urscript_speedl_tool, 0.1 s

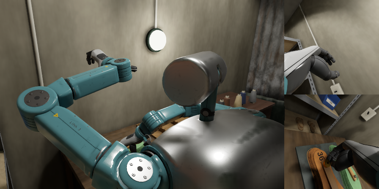R -60 538 740, 0 100 1, -96 -1 29, 0, tips 5 49 118, 24 56 125, 6 54 126. L -204 144 847, -48 55 69, 50 81 -30, 31, tips 15 -24 125, 24 -70 125, 6 -70 125. Base. Camera 614, 0 30 95, 100 0 0

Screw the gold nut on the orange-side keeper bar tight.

speedl(in_tool([-0.004, 0.003, 0.002, 0.01, -0.01, -0.18]), a=5) # right
rq_move(180) # right
set_thumb([0.000, -0.037, -0.003]) # right
set_index([-0.003, 0.027, -0.010]) # right
set_middle([-0.004, 0.018, -0.005]) # right
speedl(in_tool([0.000, 0.000, 0.000, 0.00, 0.00, 0.00]), a=5) # left
rq_move(171) # left
set_thumb([0.000, 0.000, 0.000]) # left
set_index([0.000, 0.000, 0.000]) # left
set_middle([0.000, 0.000, 0.000]) # left
set_base([0.000, 0.000, 0.00])
